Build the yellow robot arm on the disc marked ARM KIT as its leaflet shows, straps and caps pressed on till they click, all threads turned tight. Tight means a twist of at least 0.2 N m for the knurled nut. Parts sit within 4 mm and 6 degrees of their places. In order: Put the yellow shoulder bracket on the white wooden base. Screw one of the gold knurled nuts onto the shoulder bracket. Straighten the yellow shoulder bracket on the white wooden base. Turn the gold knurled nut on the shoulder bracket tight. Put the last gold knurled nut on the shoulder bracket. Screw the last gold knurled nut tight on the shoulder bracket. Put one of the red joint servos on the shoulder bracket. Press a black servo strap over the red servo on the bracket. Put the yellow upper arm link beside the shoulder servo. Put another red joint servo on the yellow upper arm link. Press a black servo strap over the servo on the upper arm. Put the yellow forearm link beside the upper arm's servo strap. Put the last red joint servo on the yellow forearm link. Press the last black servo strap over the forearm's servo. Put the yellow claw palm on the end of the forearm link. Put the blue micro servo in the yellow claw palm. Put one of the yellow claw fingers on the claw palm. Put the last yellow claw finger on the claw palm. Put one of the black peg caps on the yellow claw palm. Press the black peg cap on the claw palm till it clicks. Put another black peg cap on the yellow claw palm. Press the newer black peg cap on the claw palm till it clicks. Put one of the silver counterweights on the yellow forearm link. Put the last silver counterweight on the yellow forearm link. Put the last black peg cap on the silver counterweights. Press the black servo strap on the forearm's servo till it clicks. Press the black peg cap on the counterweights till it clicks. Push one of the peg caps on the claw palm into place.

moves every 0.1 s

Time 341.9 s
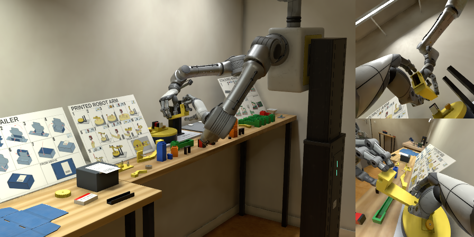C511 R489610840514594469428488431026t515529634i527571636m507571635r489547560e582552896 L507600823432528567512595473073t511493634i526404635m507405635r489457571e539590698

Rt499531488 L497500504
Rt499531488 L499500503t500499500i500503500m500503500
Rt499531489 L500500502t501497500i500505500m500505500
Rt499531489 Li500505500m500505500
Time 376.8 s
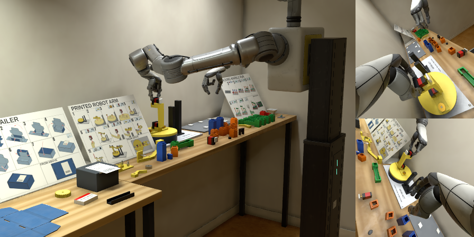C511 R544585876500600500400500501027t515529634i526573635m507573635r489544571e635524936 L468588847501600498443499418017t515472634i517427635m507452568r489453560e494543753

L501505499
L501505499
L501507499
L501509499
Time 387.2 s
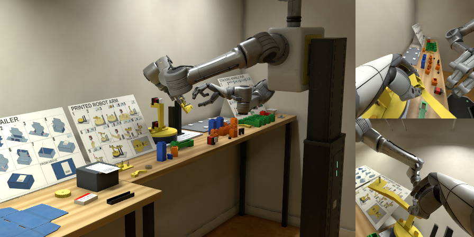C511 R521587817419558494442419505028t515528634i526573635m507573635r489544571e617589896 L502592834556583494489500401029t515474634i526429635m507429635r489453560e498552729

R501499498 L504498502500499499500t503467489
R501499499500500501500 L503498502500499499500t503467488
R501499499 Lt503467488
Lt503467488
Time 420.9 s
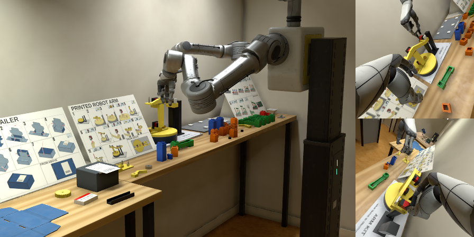C511 R486583871501600500440500420017t515527634i516572635m507548568r489547561e585534906 L485585794500600500538500407058t513487634i526412635m507412635r489457571e520564692

Rt501522494
Rt501522494
Rt501522494
Rt501522494
R501499500t501522494
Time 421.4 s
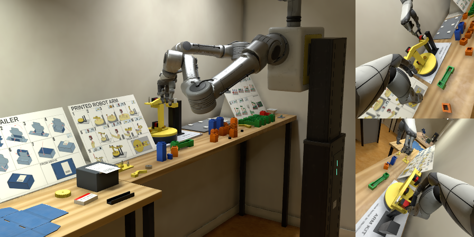C511 R486583871501600500440500420017t515527634i516572635m507548568r489547561e586534907 L485585794500600500538500407058t513487634i526412635m507412635r489457571e520564692

Rt501522494
R501501501t501522494
R501503501501500500500t500522494
R501504500t500522494
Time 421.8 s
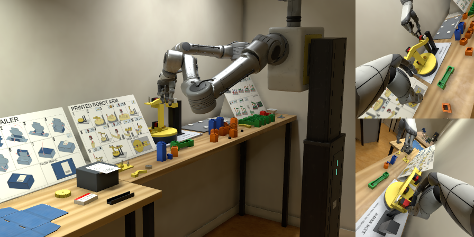C511 R486584872501600501440501420017t515527634i516572635m507548568r489547561e585534906 L485585794500600500538500407058t513487634i526412635m507412635r489457571e520564692

R502504499t500522494
R502504500t500522494
R502504500t500522494
R502504500t500522494
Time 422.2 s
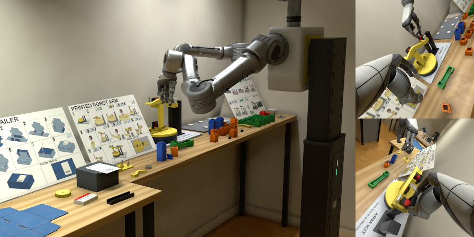C511 R486586871501600501440501420017t515527634i516572635m507548568r489547561e585535906 L485585794500600500538500407058t513487634i526412635m507412635r489457571e520564692

R502504500t500522494e499500498
R502504501t500522494
R502504501t500522494
R502504500t500522494
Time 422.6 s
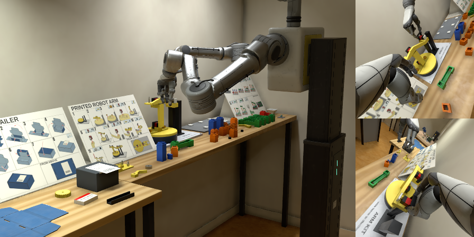C511 R486589872501600501440501420017t515527634i516572635m507548568r489547561e585536906 L485585794500600500538500407058t513487634i526412635m507412635r489457571e520564692

R502504500t500522494
R502504500t500522494
R502504500t500522494
R502504500t500522494
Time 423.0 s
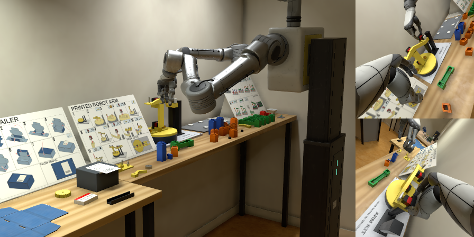C511 R486591872501600501440501420017t515527634i516572635m507548568r489547561e585537905 L485585794500600500538500407058t513487634i526412635m507412635r489457571e520564692

R502504500t500522494
R502504500t500522494
R502504500t500522494
R502505500t500521494
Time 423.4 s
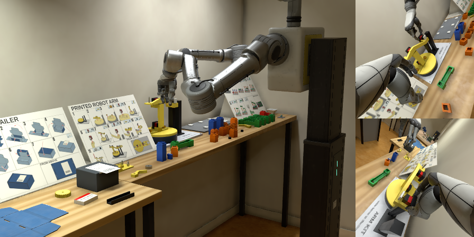C511 R486592872500600501440501420017t515527634i516572635m507548568r489547561e585538905 L486584794500600500538500407058t513487634i526412635m507412635r489457571e520564692

R502507500t500522494
R502509500t500522494i503480494
R501500501500500500500t500522494
Rt500522494
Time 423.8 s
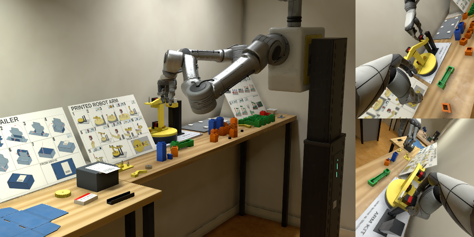C511 R486592872500600501440501420017t515527634i516572635m507548568r489547561e585538905 L485585794500600500538500407058t513487634i526412635m507412635r489457571e520564692

R502500500t500522494
Rt500522494
Rt500522494
R502500500t500522494
Rt500519495i503483495
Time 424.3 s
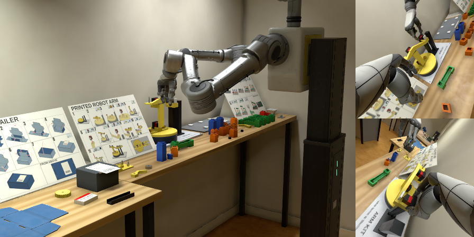C511 R486592872500600501440501420017t515526634i516572635m507548568r489547561e585538905 L485584794500600500538500407058t513487634i526412635m507412635r489457571e520564692

Rt500508498i501493498
Rt500499500i499500500
Ri500501500
hold
Rt500499500i500501500
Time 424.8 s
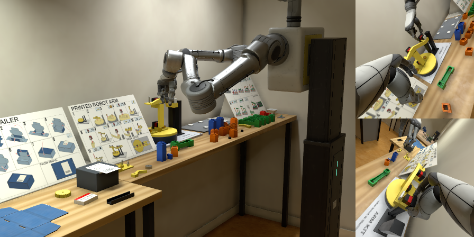C511 R486592872500600501440501420021t514524634i516574635m507548568r489547561e585538905 L485585794500600500538500407058t513487634i526412635m507412635r489457571e520564692

R502499500t500498500i500502500
Rt499495500i500506500m500499502r500499502
Rt499496500m500499506r500499505
Rt500499500m500500506r500499506
R502498500m500500507r500499506 Lt500499500i500501500m500501500
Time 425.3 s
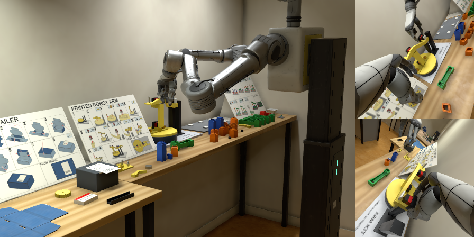C511 R486592871500600501440501420027t514520634i516580635m507547573r489545565e585538905 L485584794500600500538500407058t513487634i526412635m507412635r489457571e520564692

R502492500m500500506r500499505 L498502495500499500500t501495500i500505500m500504500
R502485501m500499505r500499504 L493507488500497500500t501492500i500508500m500508500
R508478501500505500500r500499502 L487512478500495500500t502490501i500510500m500510500
R516474501500511500500 L481518469500493500500t502490501i500510500m500511500
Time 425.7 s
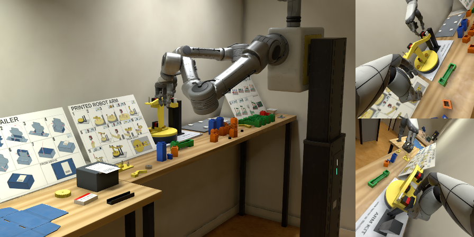C511 R487587872500600501437501422026t514521634i516580635m507547580r489544571e587536907 L482588789500600500541500409043t514479634i526420635m507420635r489457571e523564688

R528481502500519500500 L476523461500492501500t501491500i500505500m500505500
R539492504499527500500 L472527455500491501500t501497500i500505500m500505500
R544502504499531500500 L469529452500489500500i500501500m500501500
R545509503499531500500 L468529452499489500500t500492498i499505499m500505498r500500499e518506488
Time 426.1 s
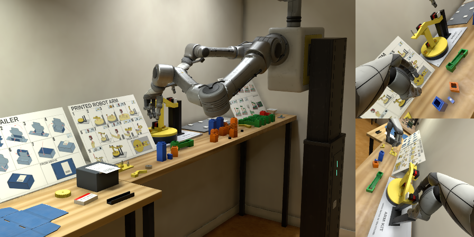C511 R501582873500600501413501450026t514521634i516580635m507547580r489544571e603535921 L469599771501600501553501415029t515472634i526427635m507427635r489457571e533564678

R545515502499531500500 L468529451499489501500t500498500i500501500m500501500r500500501e515507492
R545518502500532500500 L467530451499489501500t500494499i500503500m500503500r500500499e513507494
R545519503500532500500 L468530451499489501500t499503501i501499501m500499501r500500501
R544518503500532500500 L468529451499489501500i500499500
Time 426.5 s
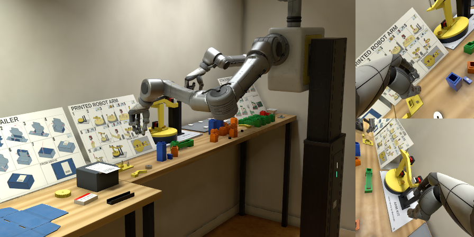C511 R520589874500600500400500495026t514521634i517580635m507547580r489544571e619546927 L455612749501600501566500425021t516467634i526430635m507430635r489457571e539567675

R541517503500530499500 L469528453499489501500i500499500
R537516503500527499500 L470527455500490501500t500501500
R532514503501523499500 L473525460500491501500
R526512502501519499500 L477520467499492501500
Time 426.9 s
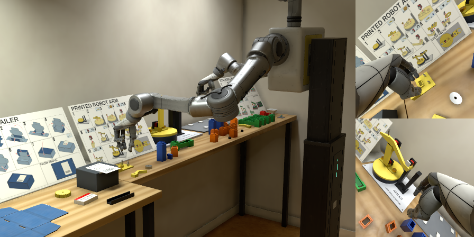C511 R536596875499600499406499535026t514521634i517580635m507547580r489544571e627558925 L441625730501600501576500436025t515470634i526428635m507429635r489457572e539568676

R520509501501514499500 L483516475499494501500
R515507502501510499500 L488512481499496501500
R511505501500507498500 L493509489499497501500
R508504501500505499500 L497508495
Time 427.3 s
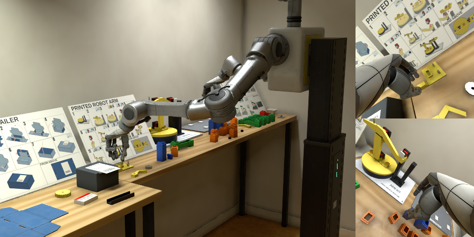C511 R543599875499600499414500551026t514521634i517580635m507547580r489544571e629563924 L435631721500600501581500441025t515470634i526428635m507429635r489457572e537570678

R506502501501504499500 L500507499
R505501500 L501504500
R504501500500501500500 L501502500
R503500500500501500500 L502501501
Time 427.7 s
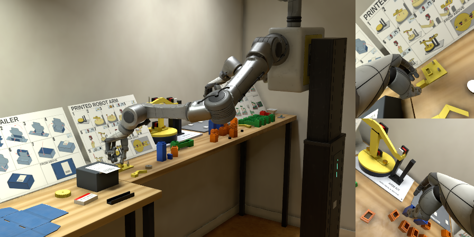C511 R544600875500600500416500554026t514521634i517580635m507547580r489544571e629564923 L434634720500600500581500441025t515470634i526428635m507429635r489457572e537571679

L502500501
hold
R502500500
hold
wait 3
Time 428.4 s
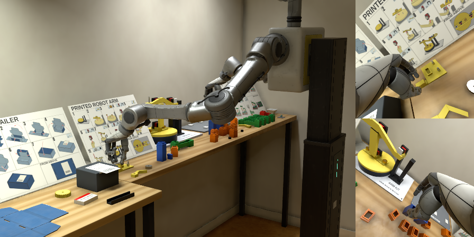C511 R545600875500600500416500554026t514521634i517580635m507547580r489544571e629564923 L435634721500600500581500441025t515470634i526428635m507429635r489457572e537571680

L501497501
hold
hold
L502499500
hold
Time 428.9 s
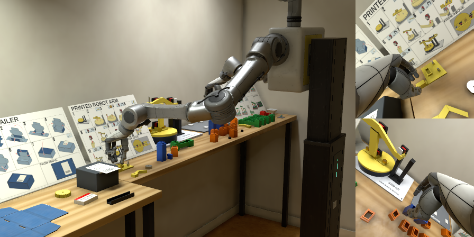C511 R544600875500600500416500554026t514521634i516580635m507547580r489544571e629564923 L435634721500600500581500441025t515470634i526428635m507429635r489457572e537571679

L501501501
L500505502
L499509503
L500509502
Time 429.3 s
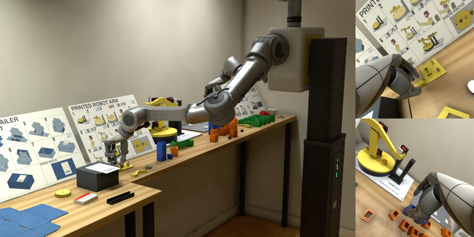C511 R544600875500600500416500554026t514521634i516580635m507547580r489544571e629564923 L434637722500600500581500441025t515470634i526428635m507429635r489457572e537573681

L501507501
L502505500
L502503500t500497500i500503500m500503500
Lt501495500i500505500m500505500
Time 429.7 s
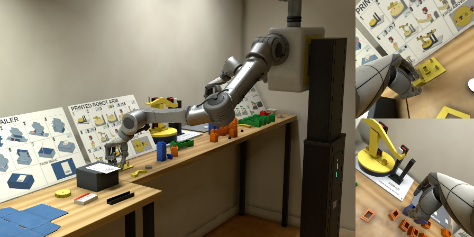C511 R545600875500600500416500554026t514521634i517580635m507547580r489544571e629564923 L434640721500600500581500441022t515469634i526430635m507430635r489457572e537574682

L501500500i500505500m500505500
Lt501496500i500505500m500505500
Lt501496500i500505500m500505500
Lt501496500i500505500m500505500
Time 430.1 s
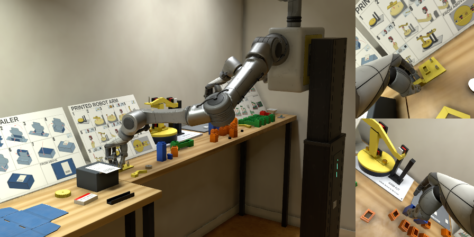C511 R544600875500600500416500554026t514521634i517580635m507547580r489544571e629564923 L434640721500600500581500441011t516464634i526436636m507437636r489457572e537574682

Lt500501500i500505500m500503500
Lt501491497i499504498m500504498r500500499
Lt502478492i498509496m499509495r500500497
Lt504467486i497513494m499513492
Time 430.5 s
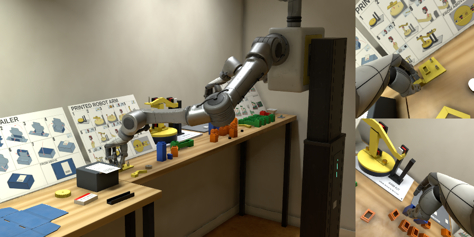C511 R544600875500600500416500554026t514521634i517580635m507547580r489544571e629564923 L434640721500600500581500441008t516462634i526438635m507438635r489457570e537574682

Lt504469486i497514494m499514492r500500497
L502495501t503469487i497515494m499514493r500500497
L502487501t503470487r500500497
L503479505t503470487r500500497
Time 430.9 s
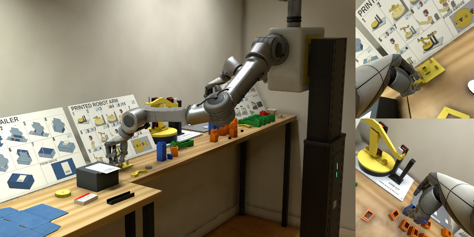C511 R544600875500600500416500554026t514521634i517580635m507547580r489544571e629564923 L434637722500600500581500441007t517461634i525438635m506438635r489457566e537573681

L508472516t503470487r500500497
L513466528t503470487r500499497
L517462540t503470487r500499497
L520462547501500500500t503470487
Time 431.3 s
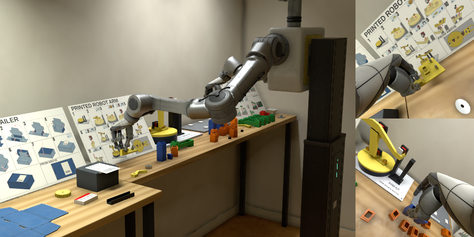C511 R545600875500600500416500554026t514521634i517580635m507547580r489544571e629564923 L440622735499600500581500441007t517461634i525438635m506438635r489456562e538571679

L521462549t502470487r500499498
L522462550t502471487e491504511
R501499500 L521461550t502471487r500498499
L521461551t502471487
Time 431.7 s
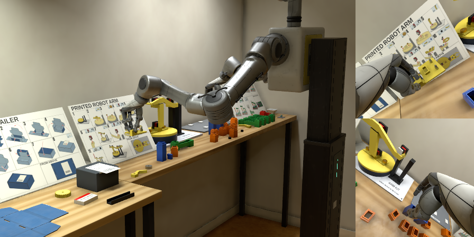C511 R544600875500600500416500554026t514521634i517580635m507547580r489544571e629564923 L449606757499600500581501442007t517461634i525438635m506438635r489454560e535572682

L521461550t502471487
L522461550t502471487
L521461550t502471487
L521461550t502471487
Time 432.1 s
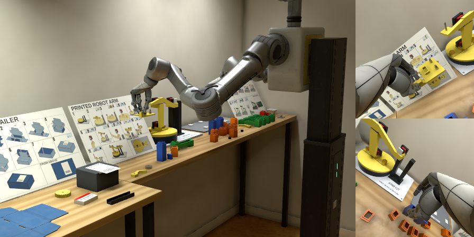C511 R544600875500600500416500554026t514521634i517580635m507547580r489544571e629564923 L458590778499600500581501442007t517461634i525438635m506438635r489453560e525571691

L521462550501500500500t502471487
L522464551t501471487i498516493
L523467553500501500500t501471487
L524472555t501471487
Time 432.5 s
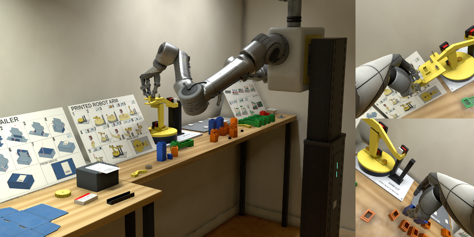C511 R544600875500600500416500554026t514521634i517580635m507547580r489544571e629564923 L467575801499600501581502441007t517461634i527438635m506438635r489453560e513568708

L525478557t501471487
L525486559501500500500t501471487i496515494
L525494559t501471487
L526501559t501471487
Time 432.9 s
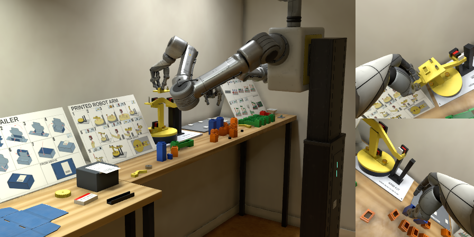C511 R544600876500600500416500554026t514521634i517580635m507547580r489544571e629564923 L477571826499600501581502442007t517461634i526438635m506438635r489453560e505568733

L526505559501501501500t501471487i497516493
L526507559t501471487
L525508557t501471487
L522508551t501471487
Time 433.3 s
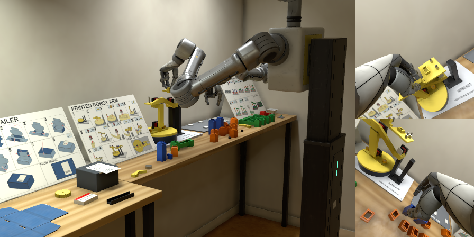C511 R545600876500600500416500554026t514521634i517580635m507547580r489544571e629564923 L488574852498600501581502441007t517461634i526438635m506438635r489453560e506569757

L519508543t501471487
L515508533t501471487
L510509523t501471487
L507511514t501471487
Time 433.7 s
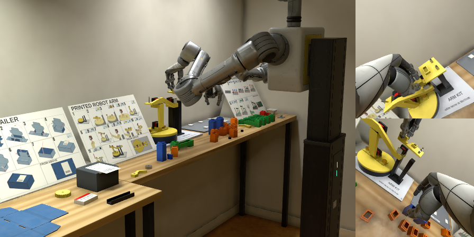C511 R545600876500600500416500554026t514521634i516580635m507547580r489544571e629564923 L494579865498600501581502441007t517461634i526438635m506438635r489453560e509570770

L503510505t500471487
L501509500t500471487
L500506498t500471487
L501504498t500471487
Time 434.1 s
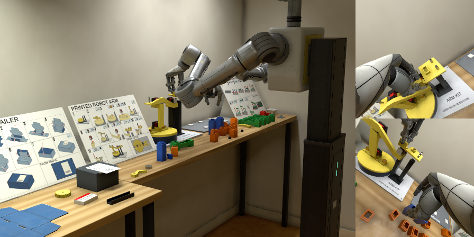C511 R545600876500600500416500554026t514521634i517580635m507547580r489544571e629564923 L494582866498600502581503441007t517461634i526438635m506438635r489453560e511572771

L501502499t500471487
Lt500471487
L500499499500500501500t500471487
Lt500471487
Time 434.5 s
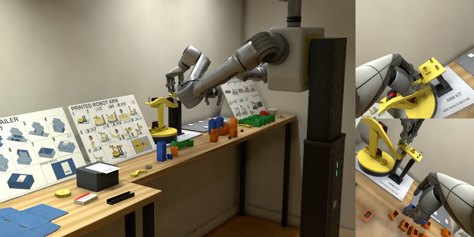C511 R545600876500600500416500554026t514521634i517580635m507547580r489544571e629564923 L494583866497600502581503441007t517461634i526438635m506438635r489453560e511573770

Lt500471487
L501499499t500471487
Lt500471487
Lt500471487
L501500498t500471487
Lt500471487
Lt500471487
Lt500471487
Lt500471487
Lt499471487
L500500499501501499500t499471487
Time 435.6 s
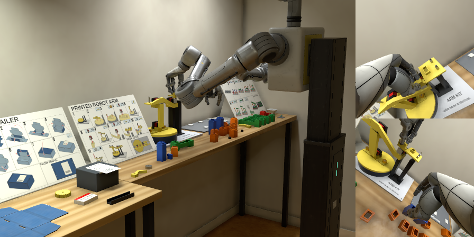C511 R545600876500600500416500554026t514521634i517580635m507547580r489544571e629564923 L494583866497600502581503441007t517461634i526438635m506438635r489453560e511573770

L500501499502501499500t499471487
L500502498502501499500t499471487
L500503498t499471487
L501504499t499471487i496516493
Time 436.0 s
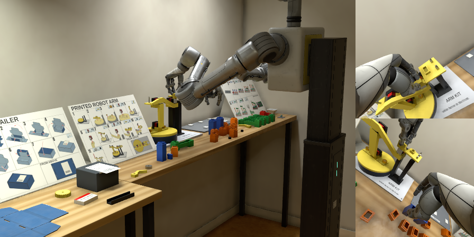C511 R545600876500600500416500554026t514521634i517580635m507547580r489544571e629564923 L494584866499600504580503440007t517461634i526438635m506438635r489453560e511574768

L501505499t499471487
L501505499t499471487
L501505499t499471487
L501504499t499471487
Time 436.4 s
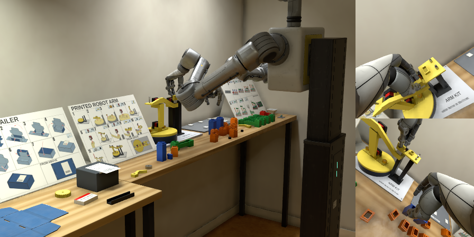C511 R545600876500600500416500554026t514521634i517580635m507547580r489544571e629564923 L494587866499600504580503440007t517461634i524438635m506438635r489453560e512575768

L501504499t499471487
L501505499t498471487
L501505499t498471487
Lt498471487
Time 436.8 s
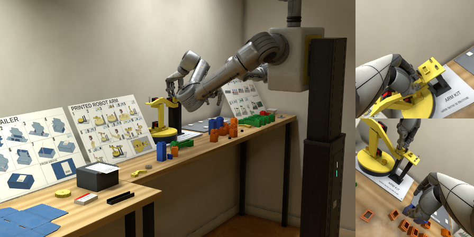C511 R545600876500600500416500554026t514521634i517580635m507547580r489544571e629564923 L494589866499600504580503440007t517461634i524438635m506438635r489453560e512576767

Lt498471487
Lt498471487
L500501499t498471487
Lt498475489i498514494m500512494
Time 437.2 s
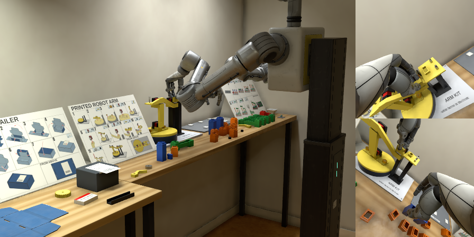C511 R545600876500600500416500554026t514521634i516580635m507547580r489544571e629564923 L494589866499600504580503440007t517461634i524438635m506438635r489453560e512576767

Lt499489497i500506498m500505498
Lt500499500i500499500m499500500
Lt500500499m499499500
Lt500500499i499498500m500499500
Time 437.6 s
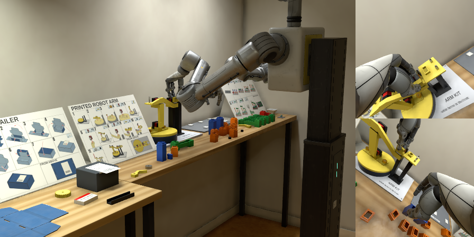C511 R545600876500600500416500554026t514521634i516580635m507547580r489544571e629564923 L494589866499600504580503440010t516464634i524437635m506437635r489453560e512576767

Lm500499500
Lt500501500i500497500m500497500
Lt499504500i500493500m500493500r500501502
Li501492501m501492501r500501505
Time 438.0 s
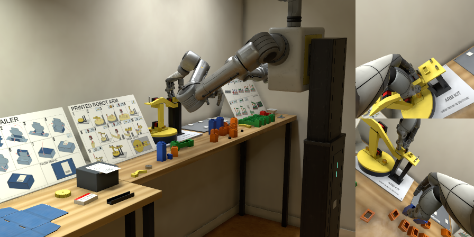C511 R545600876500600500416500554026t514521634i517580635m507547580r489544571e629564923 L494589866499600504580503440017t516467634i524433634m506433634r489454562e513576767

Li502492501m501492501r500501506
Li502494501m501494501r500501506
L500499499m501496501r500501505
L500497499t500500501i501497501r500502504
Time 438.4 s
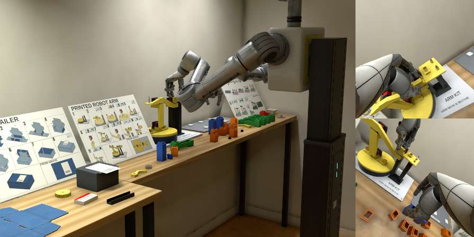C511 R545600876500600500416500554026t514521634i517580635m507547580r489544571e629564923 L494589866499600504580503440025t515468634i526427635m507428635r490456569e512576767

L501495499
L501492499i500503500m500501500e496494502
L504490497i499504500m500503500
L507490495
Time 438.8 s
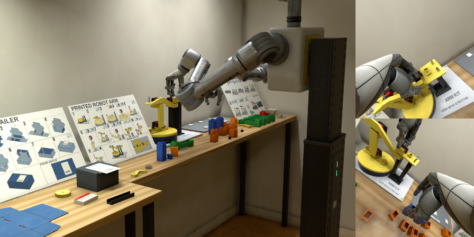C511 R545600876500600500416500554026t514521634i517580635m507547580r489544571e629564923 L495586865499600504580503440023t515468635i526429636m507429636r489457571e511575768

L509493493
L510498493
L507502494
L503505497
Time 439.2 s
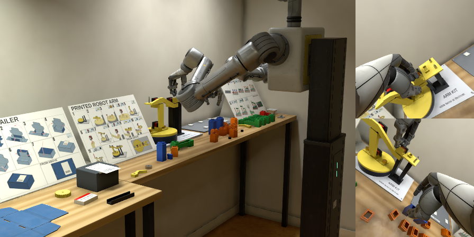C511 R545600876500600500416500554026t514521634i517580635m507547580r489544571e629564923 L498586863499600504580503440022t515468635i525430636m507430636r489457571e512576766

L501505499
L501504499
L501503499
hold
